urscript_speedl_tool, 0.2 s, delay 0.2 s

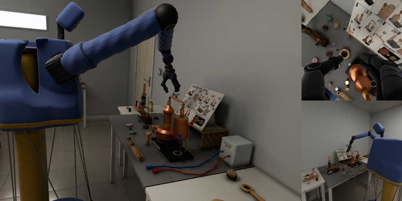R 175 282 1512, 19 93 31, 82 2 -57, 47, tips 0 -36 177, 15 34 178, -15 34 178. Base. Camera 656, 2 23 97, 100 -7 0

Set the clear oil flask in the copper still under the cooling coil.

speedl(in_tool([0.094, -0.119, 0.183, 0.08, 0.37, -0.10]), a=5)
rq_move(175)
set_thumb([0.000, 0.000, 0.000])
set_index([0.000, 0.000, 0.000])
set_middle([0.000, 0.000, 0.000])
set_base([0.000, 0.000, 0.00])
